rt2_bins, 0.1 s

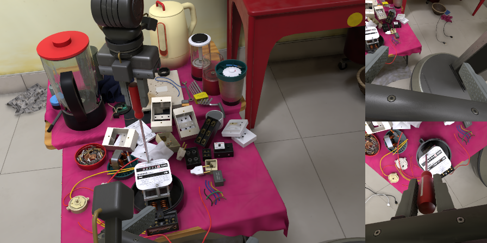R 453 -383 289, 0 0 -100, -94 34 0, 23. L 369 45 428, -45 -74 -49, -87 50 5, 110. Camera 371 296 808, -1 -75 -66, -99 8 -9

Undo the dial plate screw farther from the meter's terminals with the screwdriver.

0 130 128 128 128 128 172 255 128 128 128 128 128 128 0
